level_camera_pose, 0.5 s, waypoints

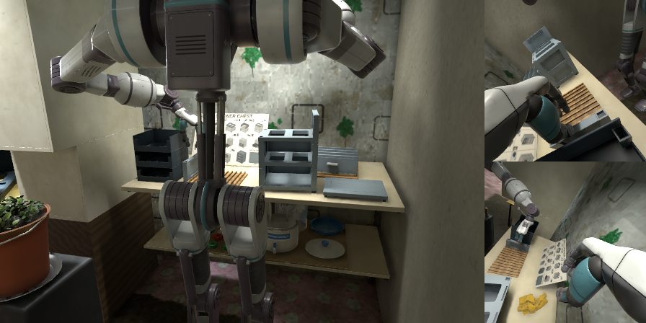R 220 -66 1616, 0 100 1, -84 0 54, 38, tips 22 29 153, 30 87 155, 6 87 154. L -241 330 1528, 2 100 -1, -97 2 25, 27, tips 21 -34 153, 30 -81 155, 6 -81 154. Base. Camera 1253, -1 27 96, 100 3 0
R555484654500600501416500554038t500500500i500500500m500500500 L440582632502600499403502525027t500500500i500500500m500500500 B500500500

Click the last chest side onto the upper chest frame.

Rm500499500 L437588633501600500403501525027m500501500
